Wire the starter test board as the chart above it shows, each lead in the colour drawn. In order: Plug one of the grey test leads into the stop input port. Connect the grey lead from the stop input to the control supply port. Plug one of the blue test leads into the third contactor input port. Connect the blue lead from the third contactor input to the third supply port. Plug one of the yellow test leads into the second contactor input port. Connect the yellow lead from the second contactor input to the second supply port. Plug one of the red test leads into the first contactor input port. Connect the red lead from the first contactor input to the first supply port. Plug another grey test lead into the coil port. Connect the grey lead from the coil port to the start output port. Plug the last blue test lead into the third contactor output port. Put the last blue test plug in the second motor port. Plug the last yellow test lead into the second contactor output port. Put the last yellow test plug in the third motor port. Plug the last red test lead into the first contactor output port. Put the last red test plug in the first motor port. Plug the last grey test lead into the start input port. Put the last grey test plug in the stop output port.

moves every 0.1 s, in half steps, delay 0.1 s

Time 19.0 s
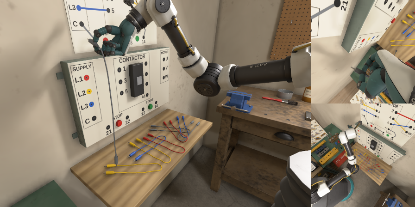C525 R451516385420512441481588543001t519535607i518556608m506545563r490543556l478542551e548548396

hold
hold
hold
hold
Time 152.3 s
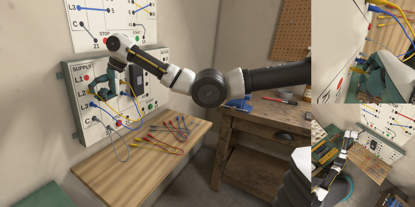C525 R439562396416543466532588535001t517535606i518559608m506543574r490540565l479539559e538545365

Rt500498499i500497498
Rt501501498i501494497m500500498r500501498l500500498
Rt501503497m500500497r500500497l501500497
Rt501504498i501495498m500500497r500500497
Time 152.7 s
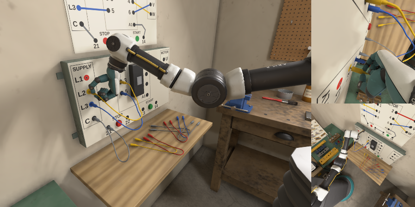C525 R439562396417543466532588535000t517535605i519557607m507543573r490540566l479539559e538545365

R500496500i501495498m500500497r500500497l501501497
R495496503m500500497r500500497
R491496505t501505498i501495498m500500497r500500497l500500498
R489494509t501506498i501494498m500500497r500500497l500500498
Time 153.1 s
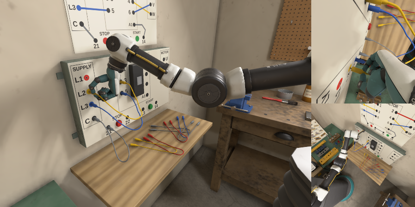C525 R438562396417543466532588535000t517536605i519555607m507543569r490540561l479540555e538544365

R485494511t501508497i501492497m500500497l500500498
R483494514t502509496i502491495m500500497r500501497l500501498
R484494512t502510496i502489495m500500497l500501498
R488494507t503511495i502488494m500501498
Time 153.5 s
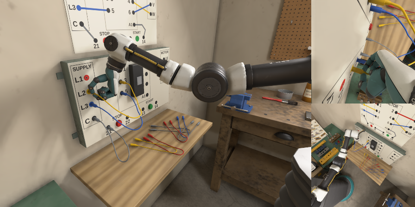C525 R437562397417544466532588534000t516537605i519556607m507544565r490540558l479540553e537540366

Rr500501499l500501499
R491496505m500501499
Rr499501499
Rt505510496
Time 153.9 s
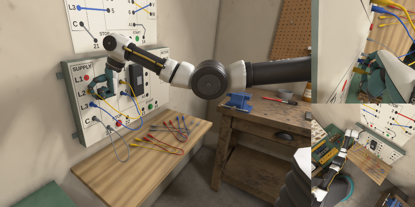C525 R437562397417544466532588534000t514538604i521556608m507544563r490541557l478541551e537539366

R495494503t504506498i499491494m500500502r500500501l500499501
R498494501t504498501i498500498m500499506r500499506l501497503
R501494497t504492504i498507500m500499510l501498507
R504494495t504491504i499508500m500499509
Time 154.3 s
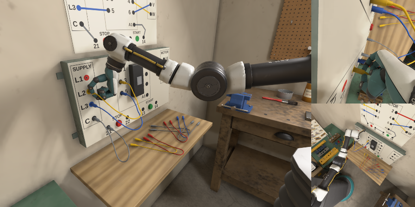C525 R437562397416543466532588535000t514536604i519558608m507544567r490541560l479539553e537540366

R515490498t503492503i498507500r500500502l500500504
R530484499t501498500i499503500r500500502
R552474498t500501499m499500501r500500502l500500502
R568466489i500499500r500500502
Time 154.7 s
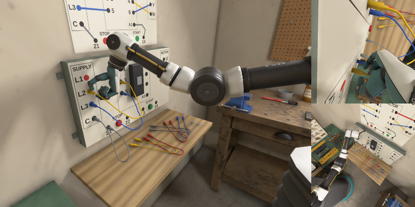C525 R440560398416543466532588535011t518528608i518565608m507543574r490541563l478539559e538544367

R570444481r500500502
R560424475t500499499i500501500
R553418479503500501500i500501500
R552434494505502502500
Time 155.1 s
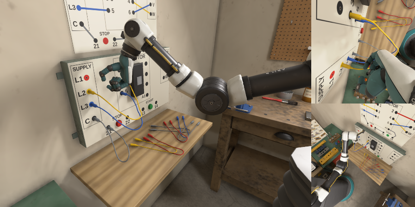C525 R452549395416543467531588535011t518529606i518566608m506543574r490541566l478539560e543552369

R559472527512504505500
R567512557520506507500
R574540570525506507500
R580546568528506505500
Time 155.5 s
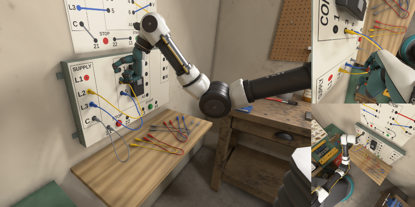C525 R464546402414543474530585543011t518528606i518566608m506543574r490541566l478539560e548558374

R585548557531504501500
R587552547532504496500
R584556540529504490500
R583564538526506485500
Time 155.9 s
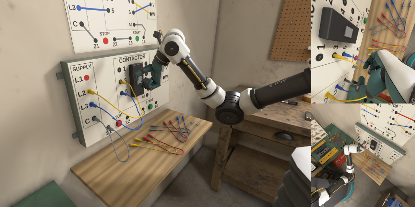C525 R481557414413548486532575559011t518528606i518566608m506543574r490541566l478539560e566571385

R579570538521508481500
R572574542518512478500
R565576546514516476500
R558576550511520475500
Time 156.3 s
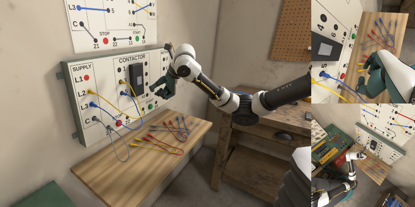C525 R496573423420560499545561566011t518528606i518566608m506543574r490541566l478539560e584578392

R556578554509522474500
R552578556509524474500
R552578556507528475500
R552578556507530475500
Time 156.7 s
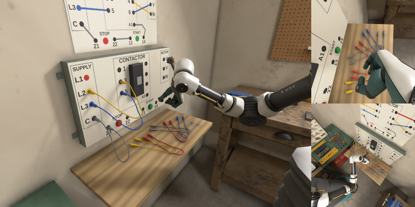C525 R508589435433572515564547561011t518528606i518566608m506543574r490541566l478539560e592580394

R553578557507530475500
R554578555507528475500
R557578553509528474500
R558578550510528473500
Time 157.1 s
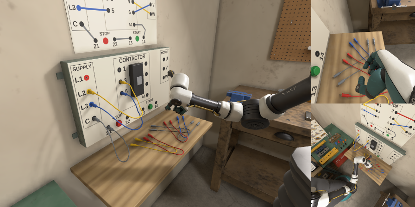C525 R519606447450581530582533548012t518528606i518566608m506543574r490541566l478539560e594582392

R560578544510526473500
R562578541512526473500
R564580535513522470500
R560576528513518470500
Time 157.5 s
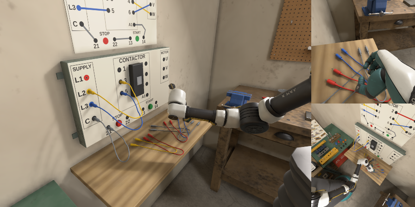C525 R533623457473586543594513533012t518528606i518566608m506543574r490541566l478539560e591584388

R541548516508510482500
R518518504505504493500
hold
hold
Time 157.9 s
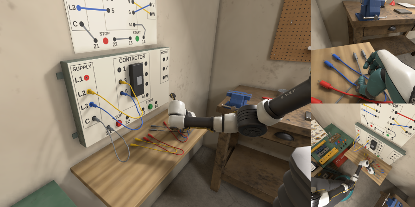C525 R540632461486586548596500528012t518528606i518566608m506543574r490541566l478539560e588585385

hold
hold
B501500500
B507496500
B517490500
